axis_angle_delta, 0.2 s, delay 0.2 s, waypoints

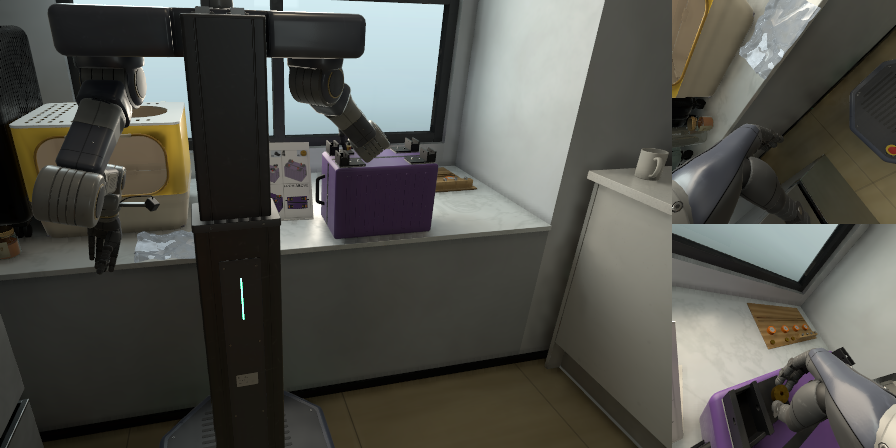R 597 -455 963, 3 2 -100, 61 -79 0, 18, tips 14 30 124, 24 63 124, 5 63 124, -10 41 58, -21 40 52. L 127 305 812, -44 26 -86, -90 -4 44, 96, tips 15 12 123, 21 -106 124, 4 -106 125, -13 -107 122, -28 -104 102. Base. Camera -968 47 1392, 87 -26 -41, -27 -96 3

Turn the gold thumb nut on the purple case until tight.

right position: 0.1 0.0 -0.1; rotation: -0.01 0.01 -1.00 40.7; gripper: 0.4; thumb: 0.3 2.0 -0.7; index: -0.2 -0.9 -0.3; middle: 0.0 -0.9 -0.4; ring: 0.0 0.0 -0.1; little: 0.0 0.0 0.0
left position: 0.0 -0.1 0.0; rotation: -0.89 0.46 0.07 0.1
base: 0.0 0.1 0.0
